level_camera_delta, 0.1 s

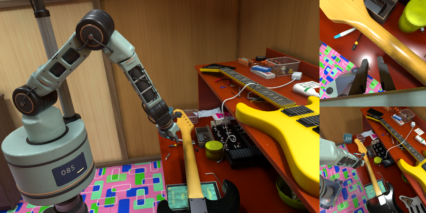R 15 618 973, 28 90 33, 75 1 -66, 20. Camera 704, -4 41 91, 100 10 0

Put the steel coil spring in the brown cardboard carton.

R464536501504478497500
